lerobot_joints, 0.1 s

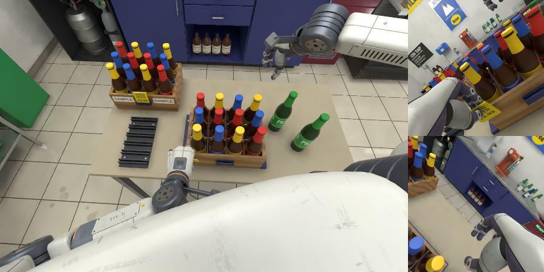R joints 105 84 -114 120 56 -57 57, 498 -400 314, 0 0 -100, 98 -17 0, 40, tips 15 19 124, 24 74 126, 6 74 126, -10 40 66, -22 39 60. L joints 23 23 -85 122 -29 -75 69, 358 -62 154, 34 -15 -93, -85 37 -37, 0, tips 14 -41 124, 24 -54 125, 6 -55 125, -10 -42 56, -22 -42 51. Torso joints 812. Base. Head -20 61. Camera 112 -23 746, 46 -17 -87, -35 -94 0
{"right_j1.pos": 105.0, "right_j2.pos": 84.5, "right_j3.pos": -114.1, "right_j4.pos": 119.6, "right_j5.pos": 56.0, "right_j6.pos": -57.1, "right_j7.pos": 56.5, "right_grip.pos": 42, "right_thumb_x.pos": 15.2, "right_thumb_y.pos": 19.3, "right_thumb_z.pos": 124.3, "right_index_x.pos": 23.8, "right_index_y.pos": 74.4, "right_index_z.pos": 125.7, "right_middle_x.pos": 5.9, "right_middle_y.pos": 74.4, "right_middle_z.pos": 125.7, "right_ring_x.pos": -10.1, "right_ring_y.pos": 40.0, "right_ring_z.pos": 66.2, "right_little_x.pos": -21.5, "right_little_y.pos": 39.0, "right_little_z.pos": 59.7, "left_j1.pos": 23.1, "left_j2.pos": 22.6, "left_j3.pos": -84.9, "left_j4.pos": 121.7, "left_j5.pos": -28.7, "left_j6.pos": -75.4, "left_j7.pos": 68.7, "left_grip.pos": 0, "left_thumb_x.pos": 14.1, "left_thumb_y.pos": -40.7, "left_thumb_z.pos": 124.1, "left_index_x.pos": 23.9, "left_index_y.pos": -53.7, "left_index_z.pos": 125.0, "left_middle_x.pos": 6.1, "left_middle_y.pos": -54.8, "left_middle_z.pos": 125.0, "left_ring_x.pos": -10.4, "left_ring_y.pos": -42.1, "left_ring_z.pos": 55.9, "left_little_x.pos": -21.9, "left_little_y.pos": -41.6, "left_little_z.pos": 51.0, "t1.pos": 812.1, "forward.pos": 0.0, "left.pos": 0.0, "turn_left.pos": 0.0, "pan.pos": -20.3, "tilt.pos": 60.5}

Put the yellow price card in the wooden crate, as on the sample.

{"right_j1.pos": 105.0, "right_j2.pos": 84.5, "right_j3.pos": -114.1, "right_j4.pos": 119.6, "right_j5.pos": 56.0, "right_j6.pos": -57.0, "right_j7.pos": 56.5, "right_grip.pos": 42, "right_thumb_x.pos": 15.1, "right_thumb_y.pos": 19.4, "right_thumb_z.pos": 124.3, "right_index_x.pos": 23.8, "right_index_y.pos": 74.6, "right_index_z.pos": 125.6, "right_middle_x.pos": 5.9, "right_middle_y.pos": 74.4, "right_middle_z.pos": 125.6, "right_ring_x.pos": -10.2, "right_ring_y.pos": 39.9, "right_ring_z.pos": 66.2, "right_little_x.pos": -21.2, "right_little_y.pos": 39.0, "right_little_z.pos": 59.8, "left_j1.pos": 21.5, "left_j2.pos": 13.8, "left_j3.pos": -87.1, "left_j4.pos": 117.0, "left_j5.pos": -31.5, "left_j6.pos": -79.5, "left_j7.pos": 67.6, "left_grip.pos": 0, "left_thumb_x.pos": 16.7, "left_thumb_y.pos": -60.0, "left_thumb_z.pos": 116.0, "left_index_x.pos": 21.4, "left_index_y.pos": -44.0, "left_index_z.pos": 121.2, "left_middle_x.pos": 5.5, "left_middle_y.pos": -45.7, "left_middle_z.pos": 120.3, "left_ring_x.pos": -10.2, "left_ring_y.pos": -42.0, "left_ring_z.pos": 55.9, "left_little_x.pos": -21.5, "left_little_y.pos": -41.6, "left_little_z.pos": 51.0, "t1.pos": 812.2, "forward.pos": -0.1, "left.pos": 0.1, "turn_left.pos": 0.0, "pan.pos": -20.3, "tilt.pos": 60.5}
